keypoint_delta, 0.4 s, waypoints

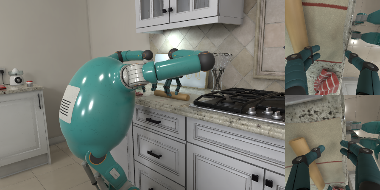R 177 260 1395, -5 100 3, -83 -2 -55, 40, tips 0 -29 146, 12 28 147, -12 28 147. L 34 263 1578, 0 100 0, -77 0 -63, 64, tips 0 41 145, 12 -40 146, -12 -40 147. Base. Camera 1242, -1 19 98, 100 3 0

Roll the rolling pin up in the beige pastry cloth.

R492507511510499504511502487t500500500i500500500m500500500 L500500500503500503497500497t500500500i500500500m500500500 B500500500
